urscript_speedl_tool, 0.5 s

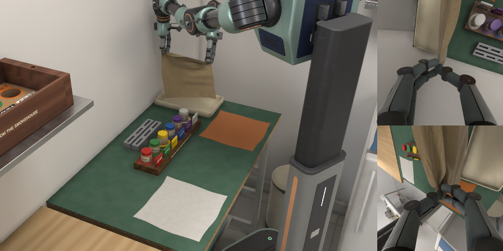R 104 838 1857, -13 80 -59, 16 60 78, 0, tips 0 -1 144, 12 10 146, -12 13 144. L -94 811 1893, 1 100 9, -19 10 -98, 0, tips 0 -1 143, 12 -11 145, -12 -11 145. Base. Camera 1106, 1 54 84, 100 -2 0

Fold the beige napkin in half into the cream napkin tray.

speedl(in_tool([0.016, -0.024, 0.052, 0.18, 0.21, 0.25]), a=5) # right
rq_move(255) # right
set_thumb([0.000, 0.000, 0.000]) # right
set_index([0.000, 0.000, 0.000]) # right
set_middle([0.000, 0.000, 0.000]) # right
speedl(in_tool([-0.015, -0.011, 0.019, 0.12, -0.02, 0.31]), a=5) # left
rq_move(255) # left
set_thumb([0.000, 0.000, 0.000]) # left
set_index([0.000, 0.000, 0.000]) # left
set_middle([0.000, 0.000, 0.000]) # left
set_base([0.000, 0.000, 0.000])
